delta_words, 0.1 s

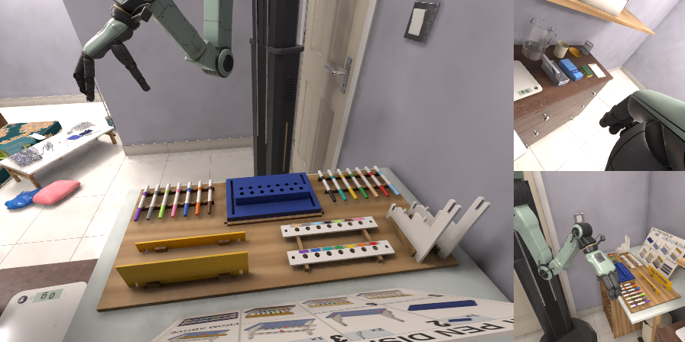R -377 226 647, 0 100 0, -90 0 -45, 115, tips 19 -13 148, 27 125 149, 5 126 150, -16 126 145. Base. Camera 489, -1 62 79, 100 1 0

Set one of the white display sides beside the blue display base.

R right 1 tipaway 0 B532501530
